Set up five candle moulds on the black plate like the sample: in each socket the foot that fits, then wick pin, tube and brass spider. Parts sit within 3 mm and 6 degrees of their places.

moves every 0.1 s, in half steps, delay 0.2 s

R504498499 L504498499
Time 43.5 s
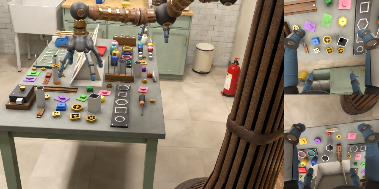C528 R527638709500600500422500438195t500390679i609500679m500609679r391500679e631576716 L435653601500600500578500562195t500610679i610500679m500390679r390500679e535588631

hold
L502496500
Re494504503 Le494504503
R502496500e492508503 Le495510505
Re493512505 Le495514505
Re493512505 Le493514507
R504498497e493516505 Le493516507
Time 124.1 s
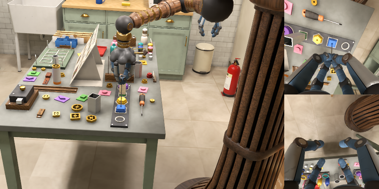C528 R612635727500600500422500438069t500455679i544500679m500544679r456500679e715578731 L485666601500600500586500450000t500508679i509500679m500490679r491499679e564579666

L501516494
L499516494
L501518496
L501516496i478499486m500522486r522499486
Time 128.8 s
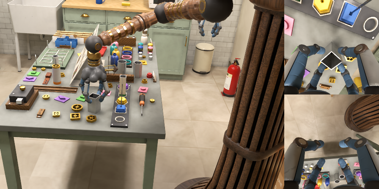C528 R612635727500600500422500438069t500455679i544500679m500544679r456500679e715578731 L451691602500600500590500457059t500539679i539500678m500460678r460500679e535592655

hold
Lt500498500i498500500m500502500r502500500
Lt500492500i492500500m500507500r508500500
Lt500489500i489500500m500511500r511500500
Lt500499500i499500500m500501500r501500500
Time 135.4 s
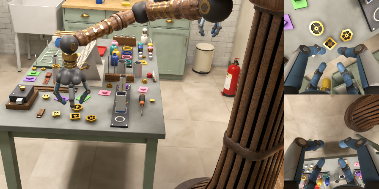C528 R612635727500600500422500438069t500455679i544500679m500544679r456500679e715578731 L423686578501600500598499518056t500538679i538500679m500462679r462500679e504589637

L426548531501494504500e463522455
L445546524
L468538517
L489522510
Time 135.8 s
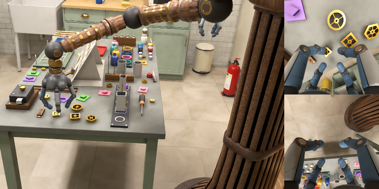C528 R612635727500600500422500438069t500455679i544500679m500544679r456500679e715577731 L406698584501600499598499522056t500538679i538500679m500462679r462500679e496594627

L499506504502498502500
hold
hold
hold
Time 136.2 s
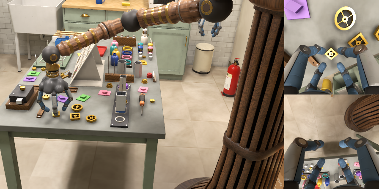C528 R612635727500600500422500438069t500455679i544500679m500544679r456500679e715578731 L405700585501600500597499523056t500538679i538500679m500462679r462500679e495595625

hold
L502498500
hold
L502498500
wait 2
L502510500500502500500t500495500i496500500m500504500r504500500
L504520499
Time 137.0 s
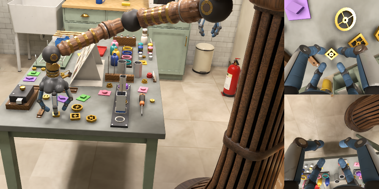C528 R612635727500600500422500438069t500455679i544500679m500544679r456500679e715578731 L405700585500600500597500523056t500538679i538500679m500462679r462500679e495595625

L504526499t500498499i498500499m500502499r502500499
L502526500t500494498i491500497m500509497r509500497
L502522498t500498499i498500499m500502499r502500499
L502514498t500493498i492500497m500508497r508500497
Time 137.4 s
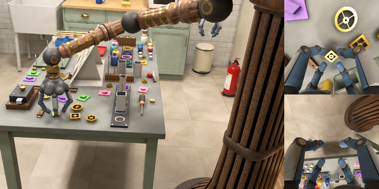C528 R612635727500600500422500438069t500455679i544500679m500544679r456500679e715578731 L406705585501600500598499522047t500533678i533500678m500467678r467500678e495598624

Lt500491496i488500495m500512495r512500495
Lt500503501i503500502m500497502r497500502
Lt500507503i507500504m500493504
Lt500508503i509500504m500491504r491499504
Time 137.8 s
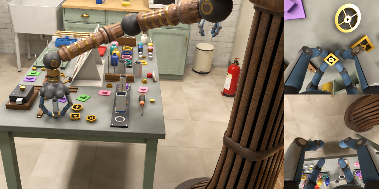C528 R612635727500600500422500438069t500455679i544500679m500544679r456500679e715578731 L406707585500600500598500522032t500526676i526500675m500474675r474500675e495600623

Lt500500502i501500502m500499502r499499502
Lt500492500i492500500m500508500r508500500
Lt500495499i496500499m500504499r504500499
Lt500494497i491500496m500509496r509500496
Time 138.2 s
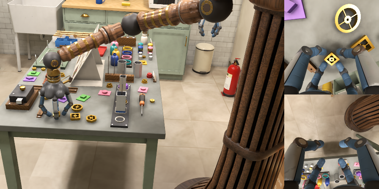C528 R612635727500600500422500438069t500455679i544500679m500544679r456500679e715578731 L406707585500600500598500522046t500532679i533500680m500467679r467500679e495600623

Lt500498500i497500500m500503500r502500500
Lt500497501i497500501m500503501r503500501
Lt500499499i498500499m500502499r502500499
Lt500494496i489500494m500510494r511500494
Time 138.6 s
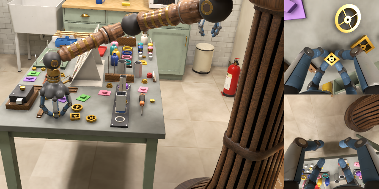C528 R612635727500600500422500438069t500455679i544500679m500544679r456500679e715578731 L406707585500600500598500522033t500526679i526500679m500474679r473500679e495600623

Lt500489493i482500489m500518489r518500489
hold
L502494498m500516492r516500491
L502474500m500515492e499484508
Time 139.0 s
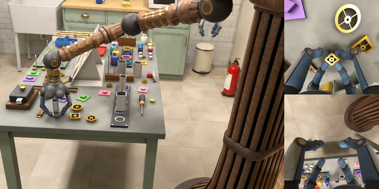C528 R612635727500600500422500438069t500455679i544500679m500544679r456500679e715578731 L406707585500600500598500522029t500525677i524500677m500476677r475500677e495600623

L506450501e503470520
L518424509e518460538
L533408517498502500500e530456552
L549408533500504500500e544454562
